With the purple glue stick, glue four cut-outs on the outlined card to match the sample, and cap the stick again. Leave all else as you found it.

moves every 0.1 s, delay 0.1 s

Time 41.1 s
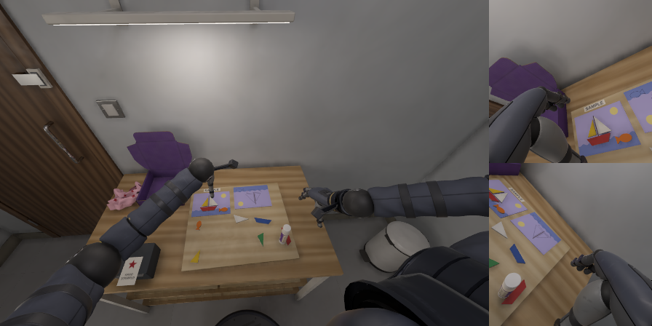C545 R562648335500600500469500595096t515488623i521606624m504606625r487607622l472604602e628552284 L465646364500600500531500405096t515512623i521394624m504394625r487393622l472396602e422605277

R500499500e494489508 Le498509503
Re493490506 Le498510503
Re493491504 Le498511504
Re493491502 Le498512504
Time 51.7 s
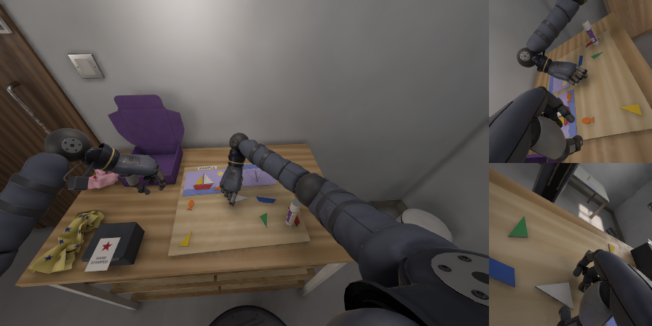C545 R493654353500600500471500404032t515514609i516579609m506544574r490541566l479539560e547599320 L432612332500600500408500461013t515473624i515434625m506456574r490460566l479461560e383591256

R499512499i501496499
R500509499t500505499i500495500
Ri500495500
R500501500i500495500
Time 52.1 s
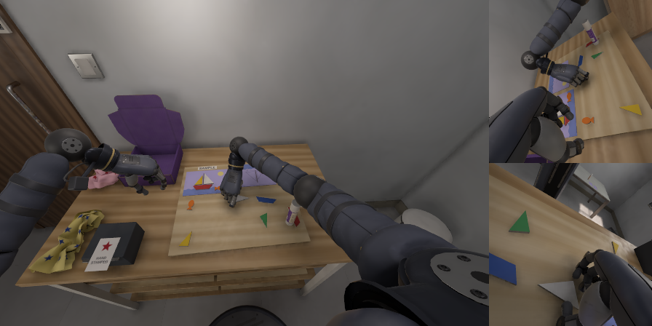C545 R492658353500600500471500404024t516520606i517574607m506544574r490541566l479539560e546600320 L432612332500600500408500461020t515477624i515429625m506456574r490460566l479461560e383591256

Rt501502500i501495500
Ri501495500
Rt500499500i500499500
Rt500502499i500498499m500500498r500500498l500501498
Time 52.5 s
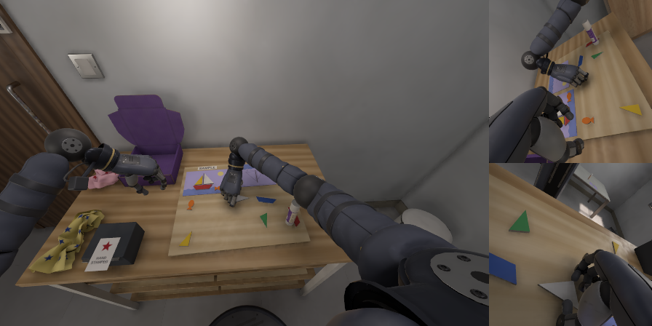C545 R492658353500600500471500404019t517522607i517568608m506544574r490541566l479539560e546600320 L432612332500600500408500461020t515477624i515429625m506456574r490460566l479461560e383591256

Rm500500497r500500497l500500497
Rt500503499i500497499m500500497
R500498500m500500497r500500497l500500498
R500496500m500500497r500500497l500501498
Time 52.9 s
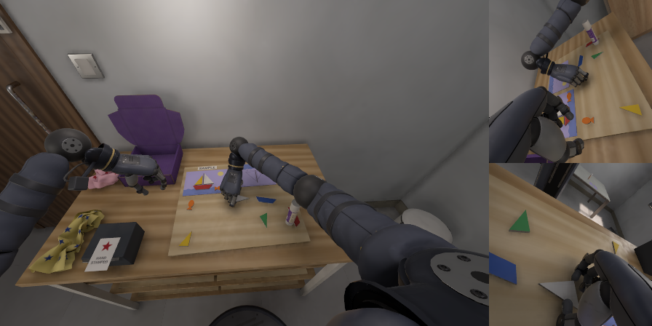C545 R492658353500600500471500404019t517523606i517569608m506544572r490541564l479539557e546600320 L432612332500600500408500461020t515477624i515429625m506456574r490460566l479461560e383591256

R500490500500504500500m500500497
R499483500500510500500
R498472499500519500500r499501499l500501499
R495460498500528500500
